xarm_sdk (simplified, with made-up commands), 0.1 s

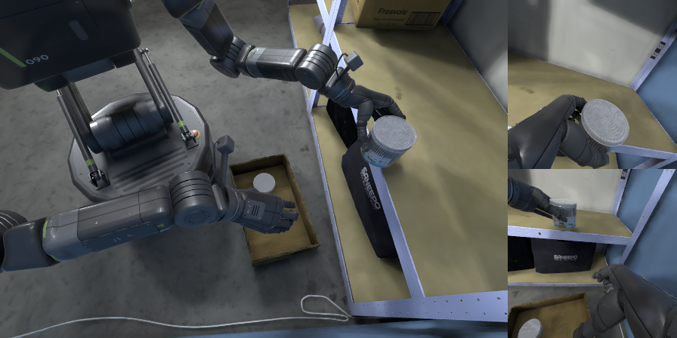R 521 239 478, -31 33 -89, 74 67 -1, 96, tips 15 -10 124, 21 102 125, 4 103 125, -13 104 122, -28 103 103. L 547 522 553, 82 -13 -56, -15 -99 1, 78, tips 15 0 124, 21 -93 125, 4 -92 125, -13 -87 122, -27 -88 109. Camera 700 105 1030, -43 23 -87, 49 87 -1
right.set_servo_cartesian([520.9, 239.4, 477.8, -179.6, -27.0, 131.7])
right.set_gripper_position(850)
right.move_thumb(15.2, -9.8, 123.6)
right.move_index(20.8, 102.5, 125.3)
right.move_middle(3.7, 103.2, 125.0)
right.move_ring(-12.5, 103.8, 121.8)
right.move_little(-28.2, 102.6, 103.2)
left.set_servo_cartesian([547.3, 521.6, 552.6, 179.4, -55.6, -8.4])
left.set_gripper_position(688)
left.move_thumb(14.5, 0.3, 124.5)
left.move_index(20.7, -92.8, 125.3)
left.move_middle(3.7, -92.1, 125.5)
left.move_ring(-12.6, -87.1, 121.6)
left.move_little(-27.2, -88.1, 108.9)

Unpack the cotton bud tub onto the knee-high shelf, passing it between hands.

right.set_servo_cartesian([521.3, 239.4, 478.5, -179.7, -26.9, 131.8])
right.move_thumb(15.3, -10.0, 123.5)
right.move_index(20.7, 104.2, 125.2)
right.move_middle(3.7, 103.4, 125.0)
right.move_ring(-12.4, 103.8, 121.6)
right.move_little(-28.2, 102.9, 103.6)
left.set_servo_cartesian([563.5, 570.0, 550.7, 180.2, -55.6, -5.6])
left.set_gripper_position(556)
left.move_thumb(15.1, -14.6, 125.3)
left.move_index(20.3, -83.1, 126.1)
left.move_middle(3.9, -88.6, 125.5)
left.move_ring(-12.3, -85.9, 121.5)
left.move_little(-27.2, -88.2, 108.8)
